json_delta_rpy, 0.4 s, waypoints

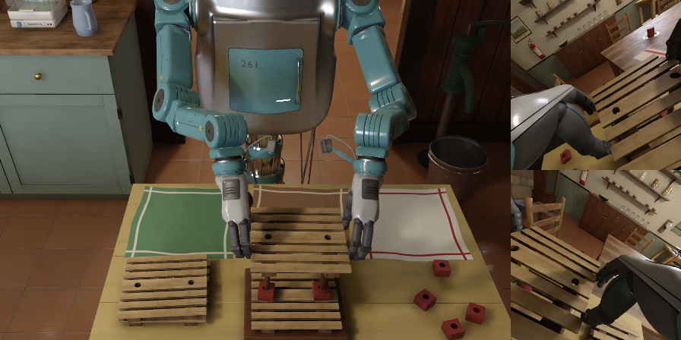R 665 -41 1018, 1 20 -98, 100 -9 -1, 57, tips 10 11 124, 19 86 125, 4 80 125. L 662 159 1017, 1 -20 -98, -100 -8 1, 65, tips 11 -8 124, 18 -88 125, 4 -89 125. Base. Camera 1398 -28 1779, -78 0 -62, 0 100 0

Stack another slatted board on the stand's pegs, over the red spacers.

{"right": {"position": {"x": -1.9, "y": 7.0, "z": -3.0}, "rotation": {"roll": 0.8, "pitch": -0.1, "yaw": 0.6}, "grip": 0.55, "thumb": {"thumb_x": 5.2, "thumb_y": 1.6, "thumb_z": 0.4}, "index": {"index_x": 2.9, "index_y": -3.3, "index_z": 0.2}, "middle": {"middle_x": 0.0, "middle_y": -0.3, "middle_z": 0.0}}, "left": {"position": {"x": -0.3, "y": -7.6, "z": -1.2}, "rotation": {"roll": 0.0, "pitch": 0.0, "yaw": -1.0}, "grip": 0.71, "thumb": {"thumb_x": 4.3, "thumb_y": 1.9, "thumb_z": 0.6}, "index": {"index_x": 3.4, "index_y": 0.0, "index_z": 0.2}, "middle": {"middle_x": 0.0, "middle_y": 0.6, "middle_z": 0.0}}}
